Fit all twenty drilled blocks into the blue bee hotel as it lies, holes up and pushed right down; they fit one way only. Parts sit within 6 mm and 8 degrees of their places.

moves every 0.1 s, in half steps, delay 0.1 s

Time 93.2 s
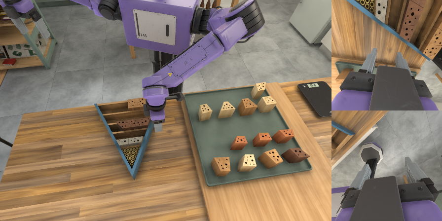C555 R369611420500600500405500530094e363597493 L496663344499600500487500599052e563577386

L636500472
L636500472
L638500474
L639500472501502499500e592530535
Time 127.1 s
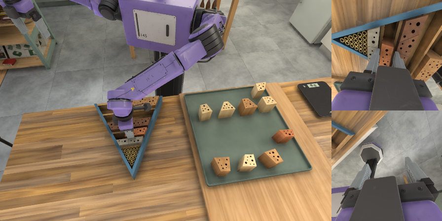C555 R369611420500600500405500530094e363597493 L461675343500600500486500599038e531592380

L500502500
L500514500
L501520499
L501516499
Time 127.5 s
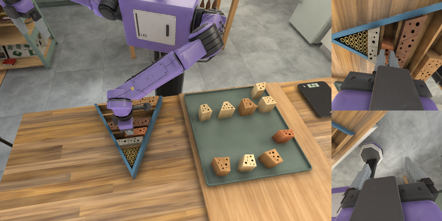C555 R369611420500600500405500530094e363597493 L461676343500600500486500599013e531592380

L500510500
L501500501
L501482501
L507460501500500500532e516484501
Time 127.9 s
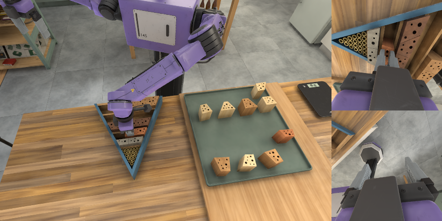C555 R369611420500600500405500530094e363597493 L461676343500600500486500599013e531592380

L530440497
L559430497
L593446496
L617468496
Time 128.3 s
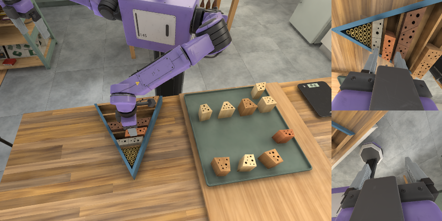C555 R369612420500600500405500530094e363597493 L470666342500600500486500599045e541585380

L631486495501502499500e616476509
L636494497e619488511
L637496495501502499500e620496517
L636498497501502499500
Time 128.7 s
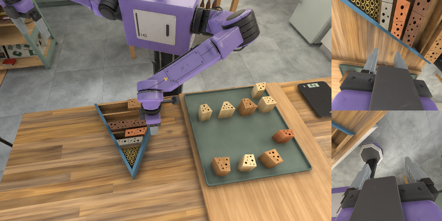C555 R369611420500600500405500530094e363597493 L493664341500600500487500599045e561582382

L636498497501502499500
L637498498
L637498498501502499500e610520543
L639500496e607530546
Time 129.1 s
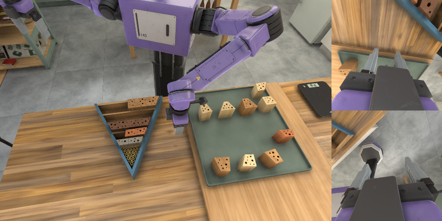C555 R369611420500600500405500530094e363597493 L516663341500600500488500599045e581583389

L639500496501502499500
L639502496501502499500
L637502498
L636502499501502499500e583556560
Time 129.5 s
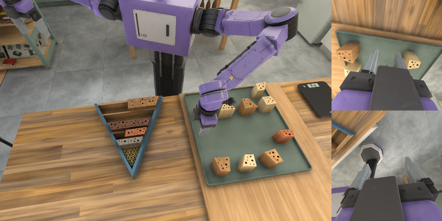C555 R369611420500600500405500530094e363597493 L537663340499600500489500599045e595588396

L637502498
L637502498501502499500
L637502498500502497500
L637504498500502497500
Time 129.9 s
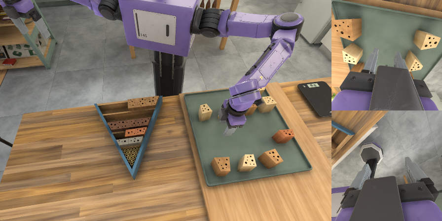C555 R369611420500600500405500530094e363597493 L564663340499600500490500599045e611602409

L637504498500502497500
L637506498501502499500
L639506499e520576537
L637506501501502499500e513562533
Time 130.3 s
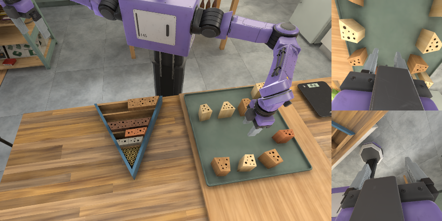C555 R369611420500600500405500530094e363597493 L587663339499600499491501600045e617617418

L639506502
L639506502501502496500
L639506499e503512514
L633508500
